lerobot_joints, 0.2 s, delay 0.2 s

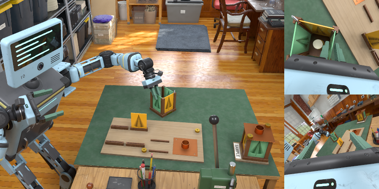R joints 96 50 -13 134 -88 60 42, 405 -139 415, 48 87 -7, 81 -47 -35, 110. L joints 123 75 -84 90 -84 68 -10, 582 477 119, 47 -21 -86, -41 -91 -1, 18. Torso joints 372. Base. Camera 1130 -783 1028, -39 75 -54, 89 45 -2
{"right_j1.pos": 95.7, "right_j2.pos": 49.8, "right_j3.pos": -13.2, "right_j4.pos": 133.7, "right_j5.pos": -88.1, "right_j6.pos": 60.2, "right_j7.pos": 42.0, "right_grip.pos": 100, "left_j1.pos": 122.8, "left_j2.pos": 75.3, "left_j3.pos": -84.5, "left_j4.pos": 89.7, "left_j5.pos": -84.1, "left_j6.pos": 68.2, "left_j7.pos": -10.4, "left_grip.pos": 16, "t1.pos": 371.7, "forward.pos": 0.0, "left.pos": 0.0, "turn_left.pos": 0.0}

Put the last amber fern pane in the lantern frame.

{"right_j1.pos": 95.7, "right_j2.pos": 49.8, "right_j3.pos": -13.2, "right_j4.pos": 133.7, "right_j5.pos": -88.1, "right_j6.pos": 60.2, "right_j7.pos": 42.0, "right_grip.pos": 100, "left_j1.pos": 125.3, "left_j2.pos": 75.3, "left_j3.pos": -82.2, "left_j4.pos": 89.5, "left_j5.pos": -83.7, "left_j6.pos": 72.7, "left_j7.pos": -9.7, "left_grip.pos": 27, "t1.pos": 371.7, "forward.pos": 0.1, "left.pos": 0.0, "turn_left.pos": 0.0}
